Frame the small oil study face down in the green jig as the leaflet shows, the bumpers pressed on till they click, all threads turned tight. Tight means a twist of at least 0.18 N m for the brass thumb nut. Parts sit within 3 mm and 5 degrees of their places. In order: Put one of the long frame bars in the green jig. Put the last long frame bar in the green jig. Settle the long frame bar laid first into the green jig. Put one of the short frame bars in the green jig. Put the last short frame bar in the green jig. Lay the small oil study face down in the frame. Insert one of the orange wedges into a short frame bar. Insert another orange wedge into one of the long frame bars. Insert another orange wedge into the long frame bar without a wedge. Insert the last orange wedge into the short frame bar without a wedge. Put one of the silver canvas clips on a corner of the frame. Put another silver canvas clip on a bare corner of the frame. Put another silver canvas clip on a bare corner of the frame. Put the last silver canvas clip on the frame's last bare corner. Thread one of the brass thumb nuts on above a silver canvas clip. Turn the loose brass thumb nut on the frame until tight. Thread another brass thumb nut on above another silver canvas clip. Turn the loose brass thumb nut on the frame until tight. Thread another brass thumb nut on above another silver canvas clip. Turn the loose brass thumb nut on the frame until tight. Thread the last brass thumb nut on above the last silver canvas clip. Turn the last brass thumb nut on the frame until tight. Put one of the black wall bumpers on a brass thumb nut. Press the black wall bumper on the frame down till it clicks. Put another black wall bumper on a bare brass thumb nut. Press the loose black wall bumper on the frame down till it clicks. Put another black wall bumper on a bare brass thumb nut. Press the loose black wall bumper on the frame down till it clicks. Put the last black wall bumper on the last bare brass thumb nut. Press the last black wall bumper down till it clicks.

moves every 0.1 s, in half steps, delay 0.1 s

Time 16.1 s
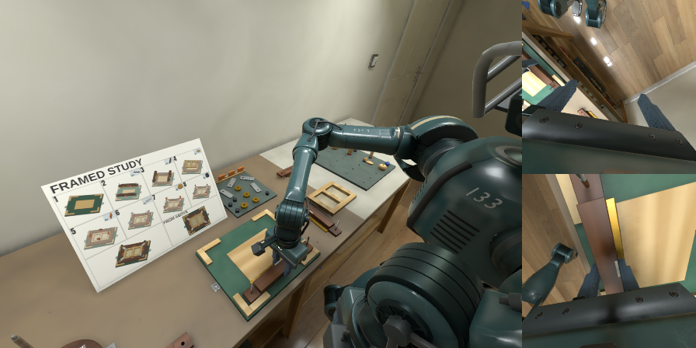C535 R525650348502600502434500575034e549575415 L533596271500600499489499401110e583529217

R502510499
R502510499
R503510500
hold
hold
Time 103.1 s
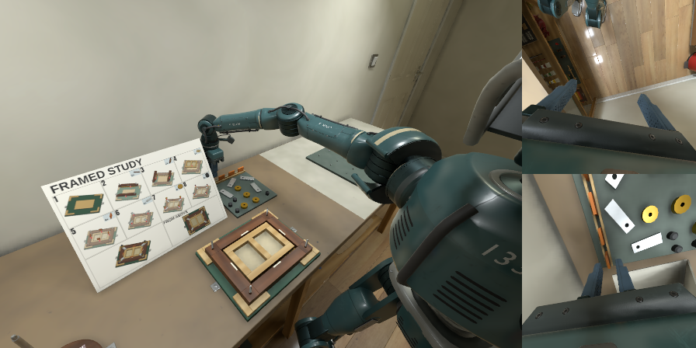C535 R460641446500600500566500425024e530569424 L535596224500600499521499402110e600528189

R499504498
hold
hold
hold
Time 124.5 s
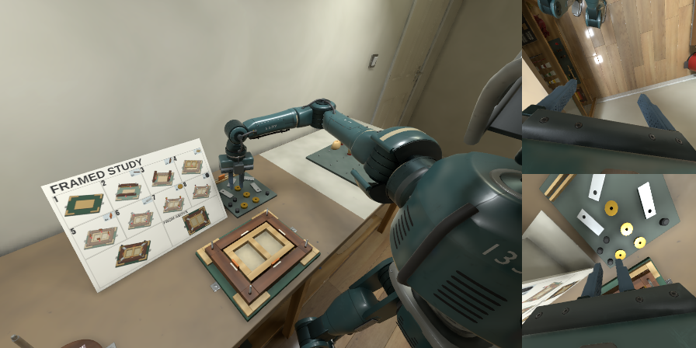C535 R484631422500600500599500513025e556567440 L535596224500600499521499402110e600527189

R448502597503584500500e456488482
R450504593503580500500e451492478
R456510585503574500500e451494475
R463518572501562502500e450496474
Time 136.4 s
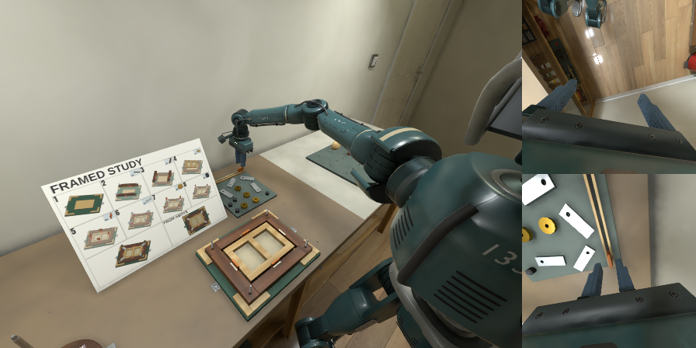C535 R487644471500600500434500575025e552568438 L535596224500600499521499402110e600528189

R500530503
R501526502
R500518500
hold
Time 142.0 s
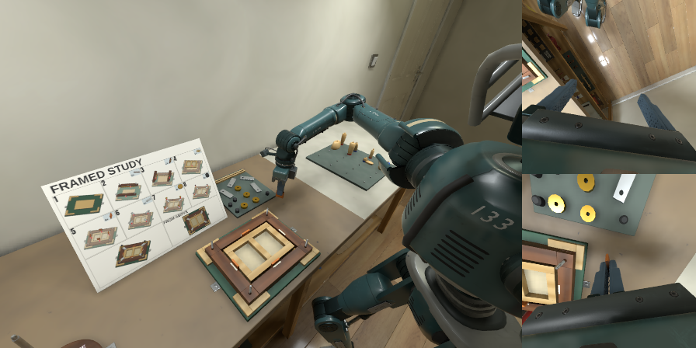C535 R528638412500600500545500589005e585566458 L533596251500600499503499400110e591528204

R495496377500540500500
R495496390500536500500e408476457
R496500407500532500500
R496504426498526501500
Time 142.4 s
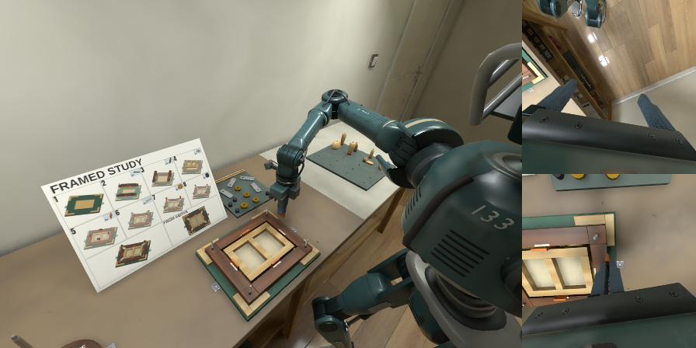C535 R527637391500600500565500576005e570562452 L533596251500600499503499400110e591528204

R497508443498520501500
R498508460500514500500
R498510476500508500500
R499510486500504500500
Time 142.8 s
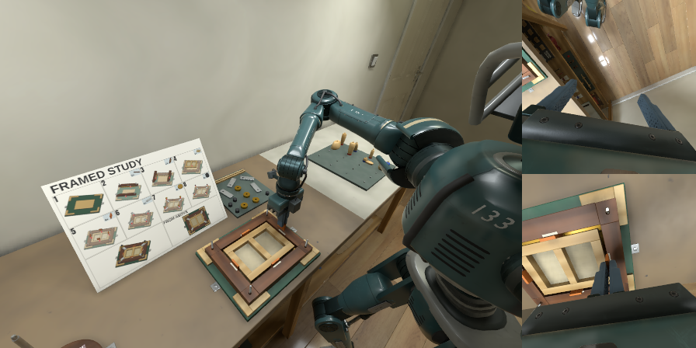C535 R527639379500600500574500567005e558562444 L533596251500600499503499400110e591528204

R501508494
R500506500
R500504500
hold
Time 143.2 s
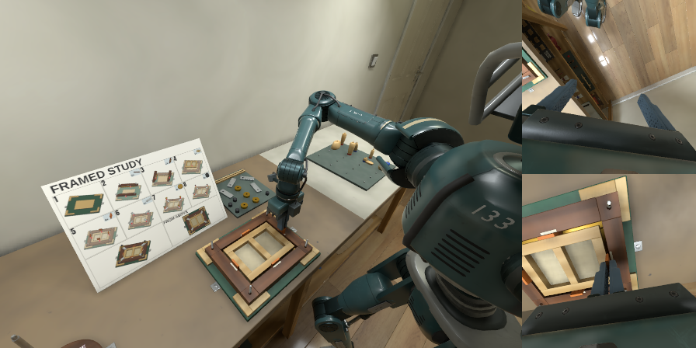C535 R527641379500600500575500566005e557562443 L533596251500600499503499400110e591528204

R500500500
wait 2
R500502500
R500506500498502501500
R501510502
R501512502
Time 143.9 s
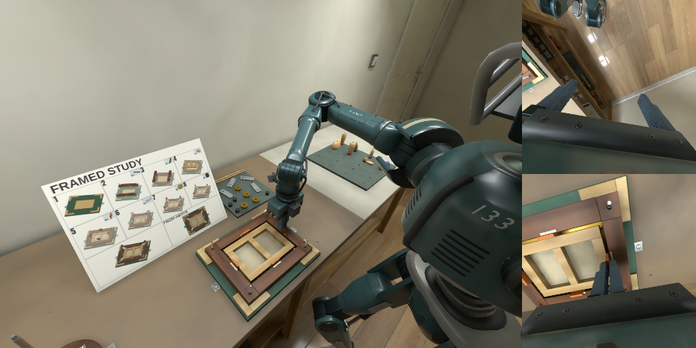C535 R526641379500600500575500566005e557562443 L533596251500600499503499400110e591528204

R500512500
R499512498
R500512500
R500512500
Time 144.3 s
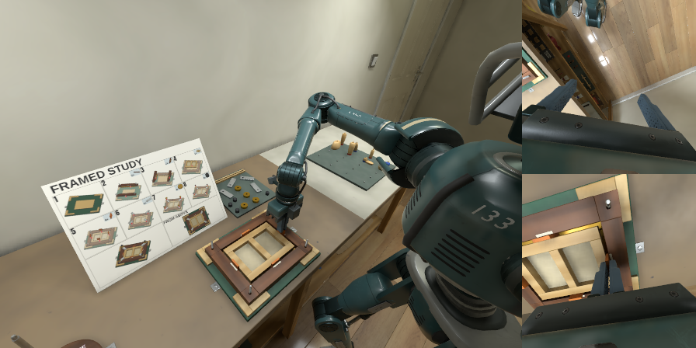C535 R526644379499600500575501566005e557564443 L533596251500600499503499400110e591528204

R500512500
R500512500
R500510500
R500506500
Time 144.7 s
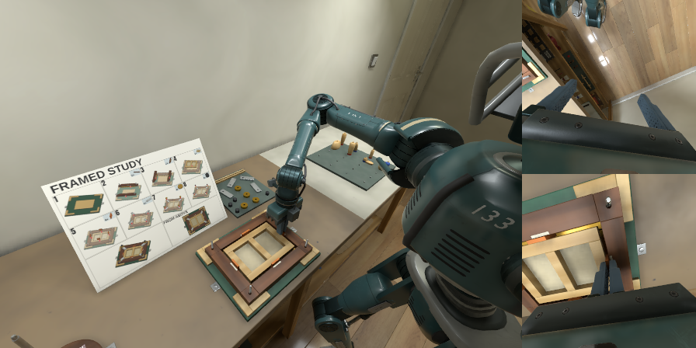C535 R527647379500600500575501566005e556565443 L533596251500600499503499400110e591528204

R500504500
hold
hold
R500502500500500500514
hold
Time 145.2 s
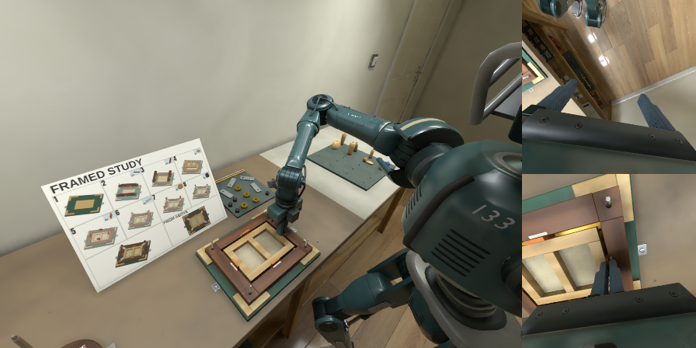C535 R526647379499600500575501566005e556565443 L534596251500600499503499400110e591528204

hold
hold
hold
hold
R500486503
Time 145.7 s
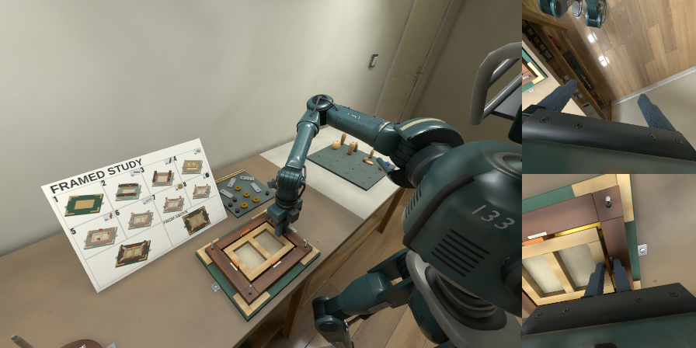C535 R527647379499600500575501566019e556565443 L533596251500600499503499400110e591528204

R496470508500500500504
R491454523500502500500
R483448545500504500510e539474525
R474454576500506500500
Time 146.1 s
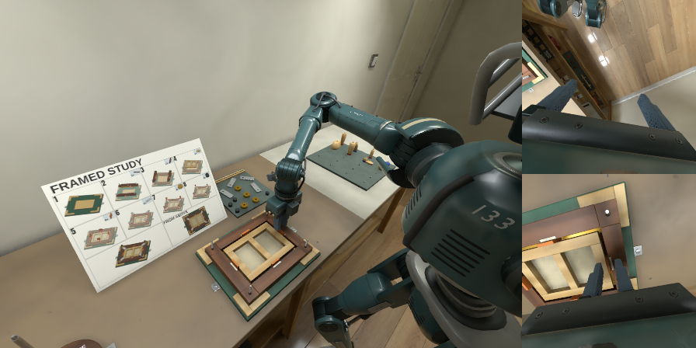C535 R525640382499600499576501565027e559563445 L533596251500600499503499400110e591528204

R466466600500508500508
R459482620500510500500
R457494627502512499500
R456500629502512499500e538504518
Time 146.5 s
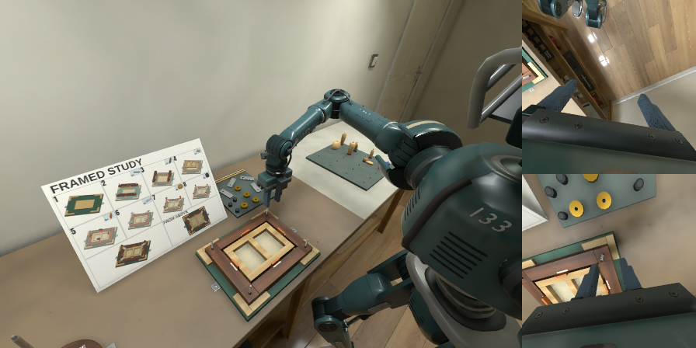C535 R518634404499600499580501560038e572562452 L533596251500600499503499400110e591529204

R456502629502510499500
R460510621502510499500
R466518606502508499503
R470526589501508502500
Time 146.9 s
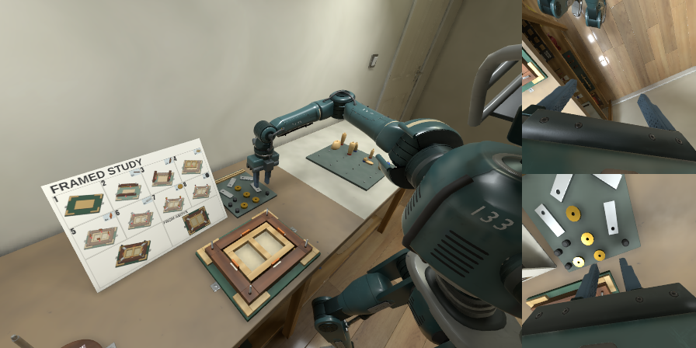C535 R508636432501600499585500553041e578564455 L533596251500600499503499400110e591528204

R476534569501506502500
R481536549
R487534534503502500500
R492528519
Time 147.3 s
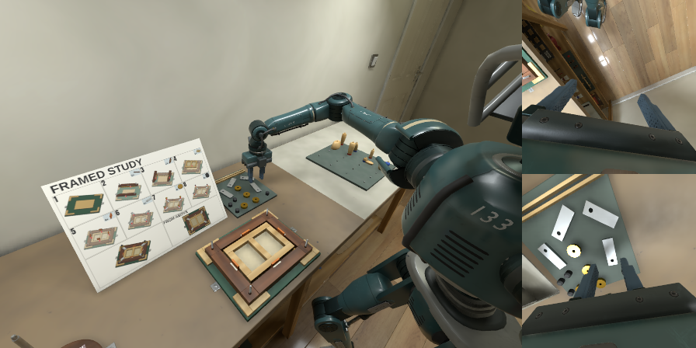C535 R504643444500600499586500551041e575566454 L533596251500600499503499400110e591528204

R496520511
R498512504
R498508501
hold
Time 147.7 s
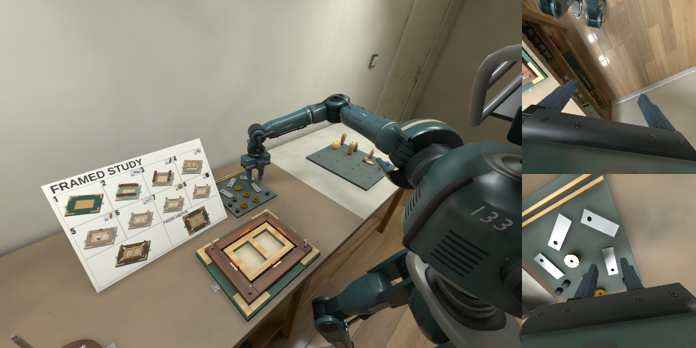C535 R504646445500600500586500550041e574567454 L533596251500600499503499400110e591528204

R500502500
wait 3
R501510502
R503520503498502501500
R503528503
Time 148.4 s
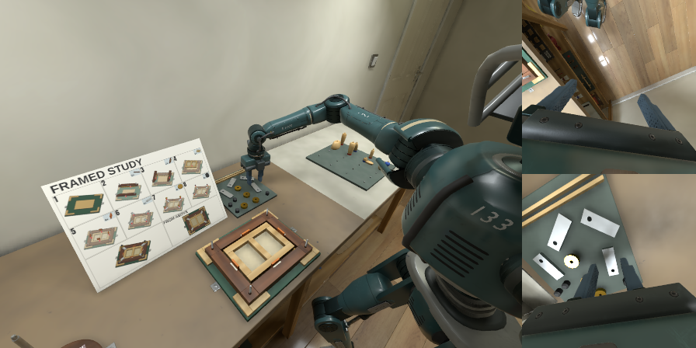C535 R504647445500600500586500550041e574567454 L533596251500600499503499400110e591528204

R501530502
R500526500
R500516500
R500508500
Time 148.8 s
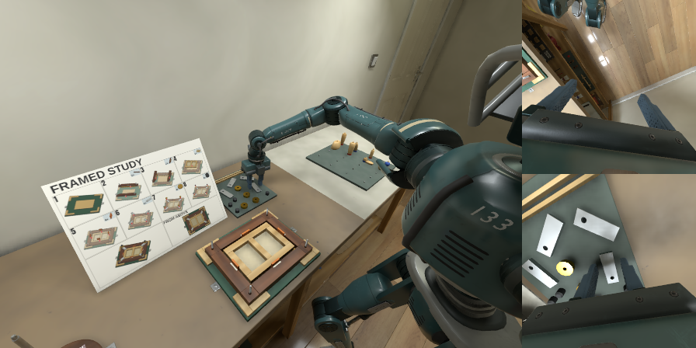C535 R504653446500600499587501550041e573569453 L533596251500600499503499400110e591528204

hold
hold
R500500500500500500469
hold
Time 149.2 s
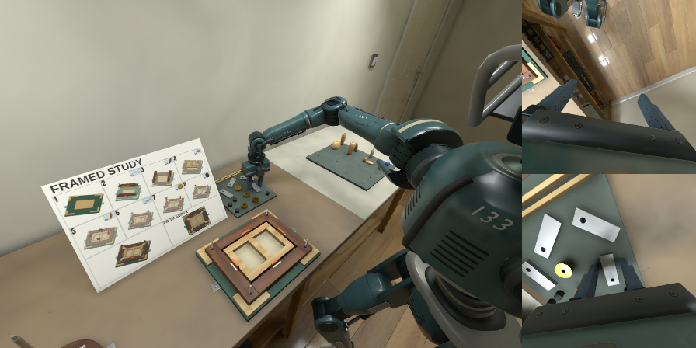C535 R504654446500600499587501550041e573569453 L533596251500600499503499400110e591528204

hold
hold
hold
hold
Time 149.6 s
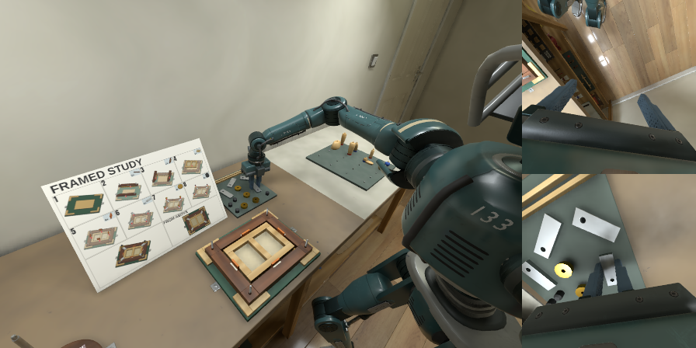C535 R504654446500600499587501550021e573569453 L533596251500600499503499400110e591528204

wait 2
R502488496500498500500
R504476489501496502500
R515466467501488502500e518484506
R524466441500478500500e522482508
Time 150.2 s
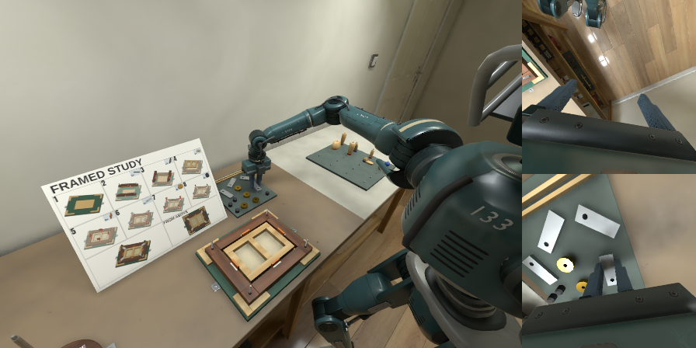C535 R505650443499600500585501553021e575567454 L533596251500600499503499400110e591528204

R535468414500470500500
R544474393503462500500
R548474382503460500500
R551476380503458500500
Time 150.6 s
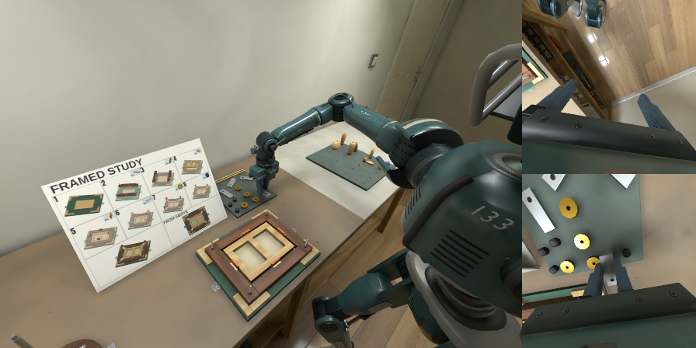C535 R514644422498600502569500573021e578566455 L534596251500600499503499400110e591528204

R550476378501458502500e480486491
R549476380500458500500
R550476381502458499500
R550478381504458499500
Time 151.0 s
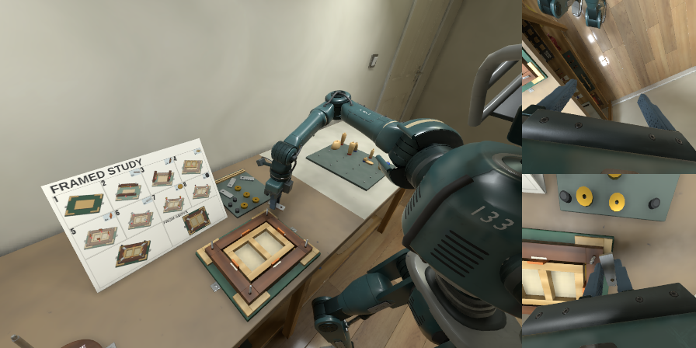C535 R525638397496600503543499590021e571563452 L533596251500600499503499400110e591528204

R548480388504460499500e428478456
R544480396502462499500e427476446
R537486413502470499500
R530494429502476499500
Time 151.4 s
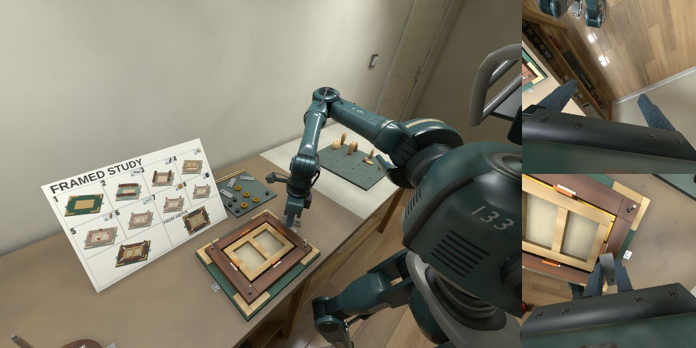C535 R533635377496600505520496598021e560559445 L533596251500600499503499400110e591528204

R522500448502482499500
R515504464500486500500
R509506477500490500500
R506508485
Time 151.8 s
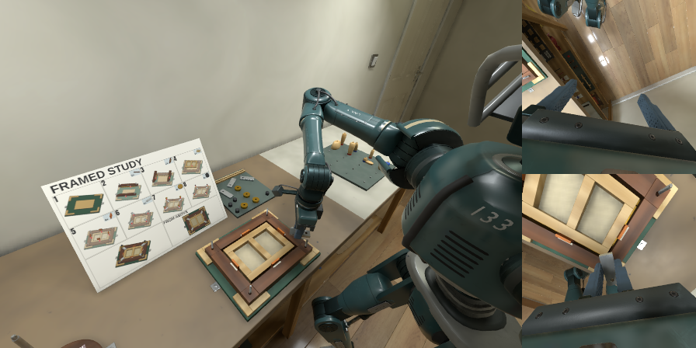C535 R538635367495600506507495600021e549558435 L533596251500600499503499400110e591528204

R502508493
R500508500
hold
hold
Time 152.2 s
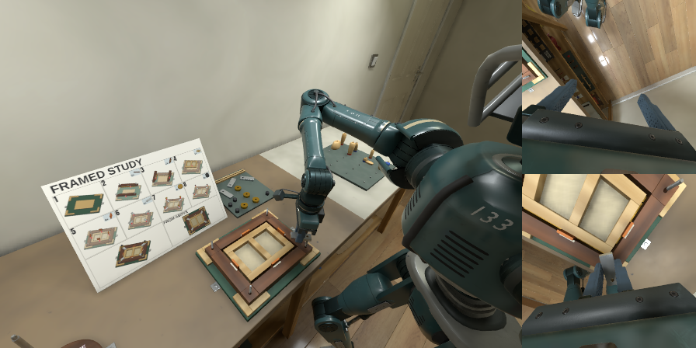C535 R538637366495600506507495600021e548559434 L533596251500600499503499400110e591528204

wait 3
R502502499
R504504499498498501500
R507506499
R506506501
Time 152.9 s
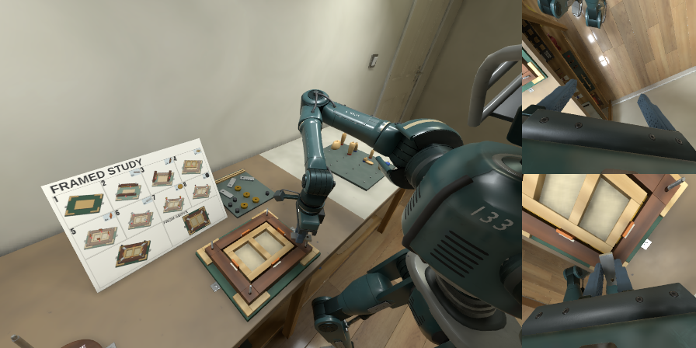C535 R538637366495600505506495600021e548559434 L533596251500600499503499400110e591528204

R500508500
R499510498
R500512500
R500512500
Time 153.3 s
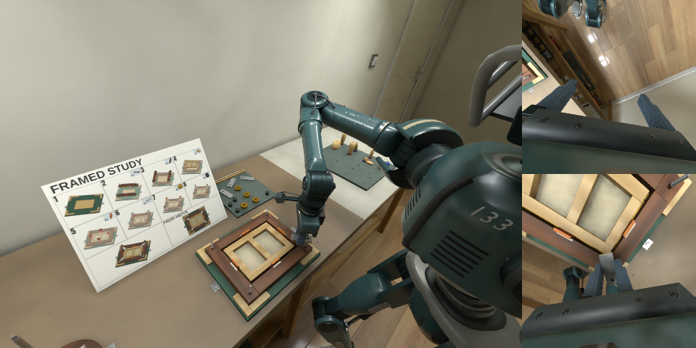C535 R539640366495600505506495600021e548561434 L533596251500600499503499400110e591528204

R500512500
R500512500
R502512499
R500512500
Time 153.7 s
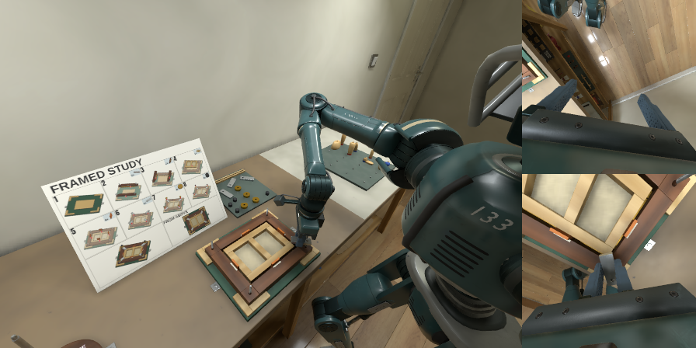C535 R539642366495600505506495600021e548562434 L533596251500600499503499400110e591528204

R500510500
R500512500
R500512500
R500512500
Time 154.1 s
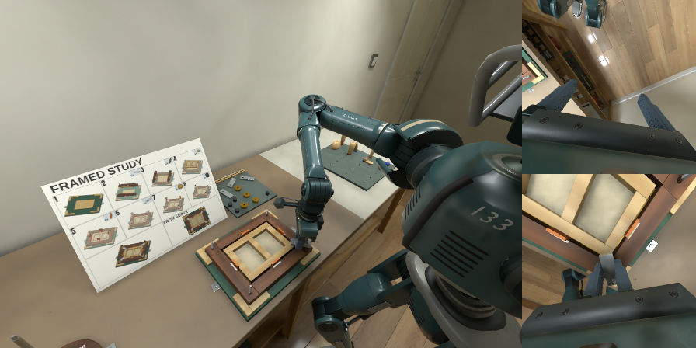C535 R539645366495600505506495600021e547564434 L533596251500600499503499400110e591528204

R500510500499500498500
R500510500495500497500e505500506
R500508500492500494500
R500508500492500494500
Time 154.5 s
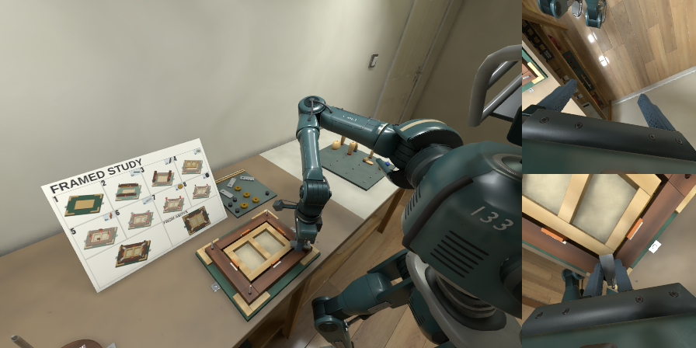C535 R539647366496600503506498600021e547564434 L533596251500600499503499400110e591528204

R500506500
hold
R500500500499500498500
hold
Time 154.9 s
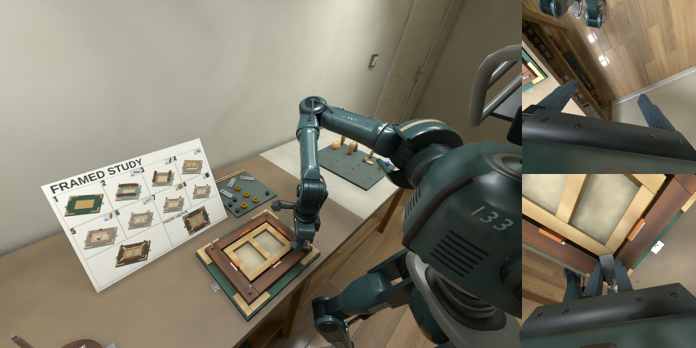C535 R539647366499600500506500600021e549565435 L533596251500600499503499400110e591528204

hold
hold
R500500500500500500513
hold
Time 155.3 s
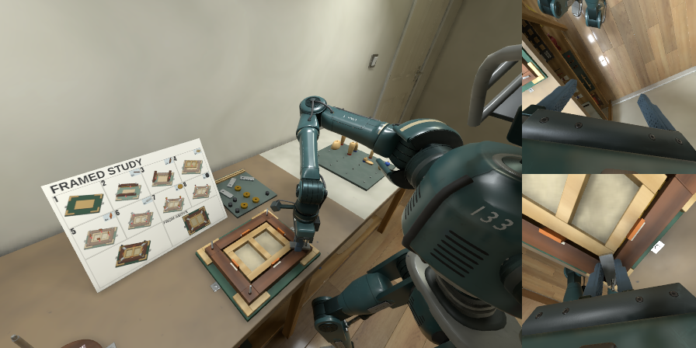C535 R539647366499600499506501600021e549565436 L533596251500600499503499400110e591528204

hold
hold
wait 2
R498488501
R495472507500498500500
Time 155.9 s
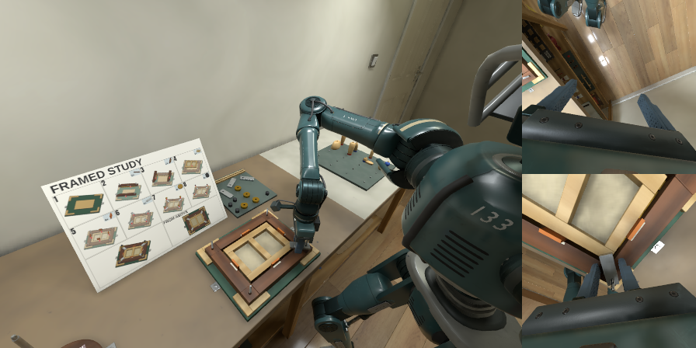C535 R538647366500600499506501600034e549565436 L533596251500600499503499400110e591528204

R485458520500490500500
R472450539500482500497
R456456562500472500500
R442468581502464499500
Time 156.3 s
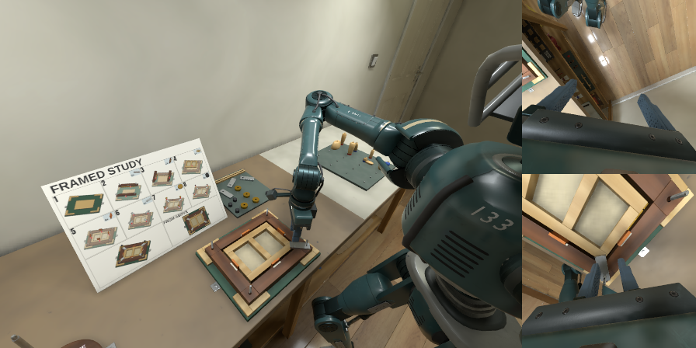C535 R534638372499600499497501600031e554561440 L533596251500600499503499400110e591528204

R435484595502458499500
R431494601500454500500e547500532
R429500605501452502500e538502524
R429502603501452502497e526502515
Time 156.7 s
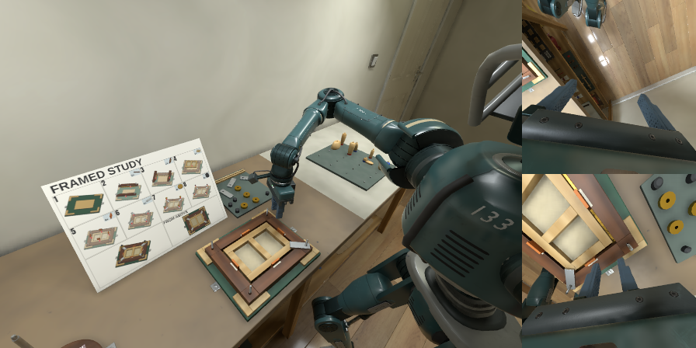C535 R521635392500600499467501594031e565561448 L533596251500600499503499400110e591528204

R429502605502450499500
R427500607500450500500
R429500605501452502500
R430502604501452502500
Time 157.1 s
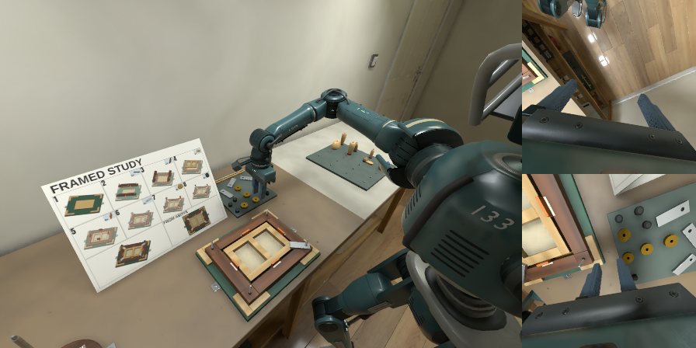C535 R506635414500600499437501577028e569561451 L533596251500600499503499400110e591528204

R429500603502452499500
R429502603502452499500
R434506596501456502500
R441514585501460502500
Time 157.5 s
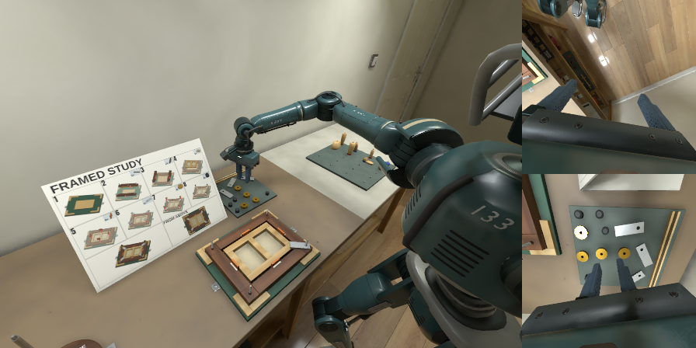C535 R491635435501600499415501553028e564563448 L533596251500600499503499400110e591528204

R451524569501466502500
R462530552501474502500
R472532539503482500500
R482530525503488500500
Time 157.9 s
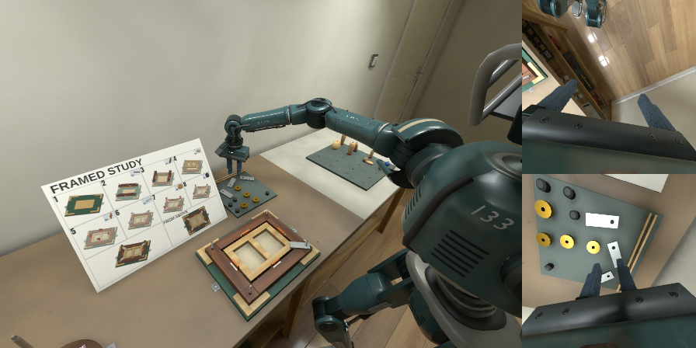C535 R482641449500600499406500533028e555568442 L533596251500600499503499400110e591528204

R487524513500492500500
R494518508500496500500
R497512503
R498508501
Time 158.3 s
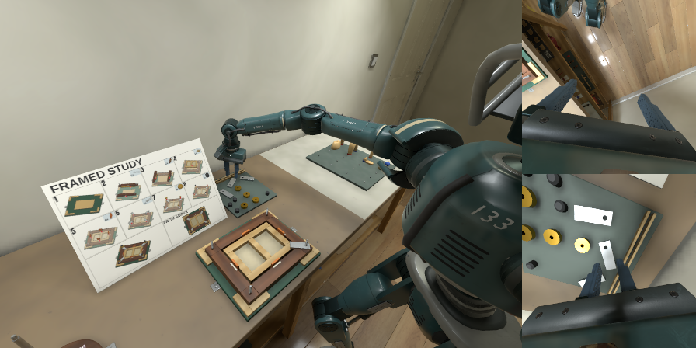C535 R479646452500600500404500528028e551572437 L533596251500600499503499400110e591528204

R500504500
R500502500
hold
hold
hold
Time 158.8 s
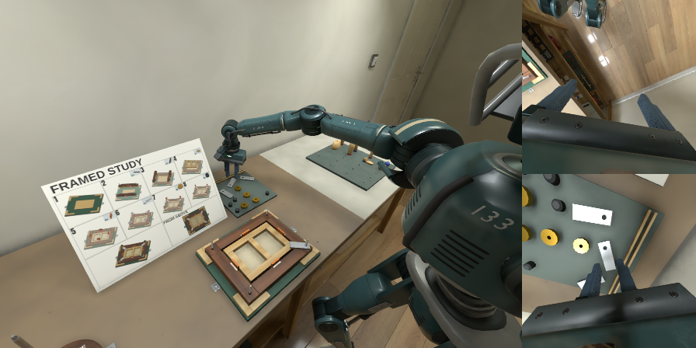C535 R479646452500600500404500528028e551572437 L533596251500600499503499400110e591528204

hold
hold
R499500498
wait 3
R501510502
R501520502500498500500
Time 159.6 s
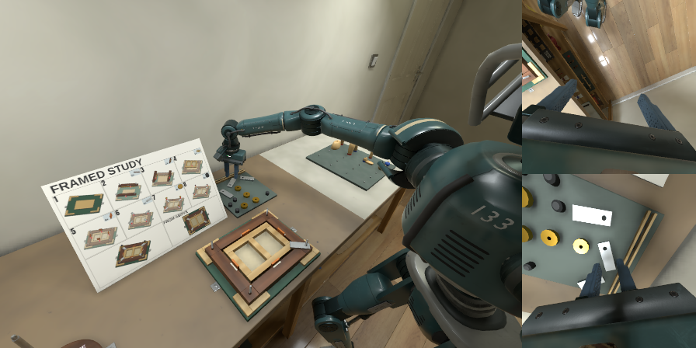C535 R479647452500600500404500528028e550573437 L533596251500600499503499400110e591528204

R501528502
R500530500
R500526500498500501500
R500518500
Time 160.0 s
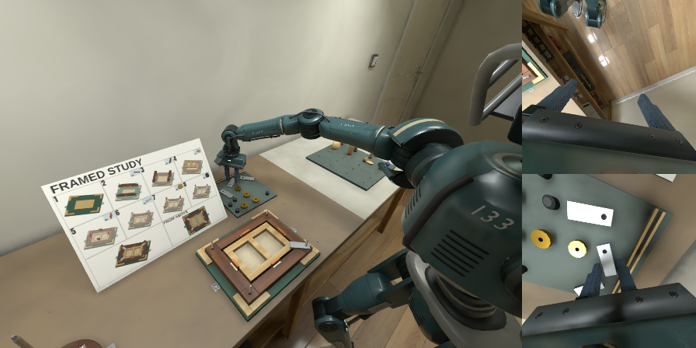C535 R479652452500600500404500527028e550575436 L533596251500600499503499400110e591528204

R501508502
hold
hold
R500500500500500500482
hold
